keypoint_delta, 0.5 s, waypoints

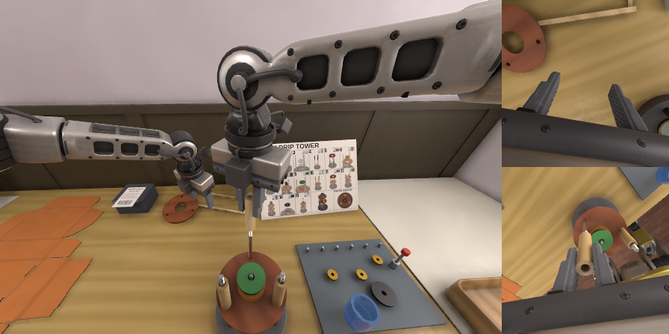R -1 228 218, 0 100 0, 88 0 -47, 19. L -159 386 399, 3 99 14, 84 5 -54, 67. Base. Camera 549, 0 54 84, 100 0 0

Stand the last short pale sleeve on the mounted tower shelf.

R500551500507500496493500504 L500500500 B500500500
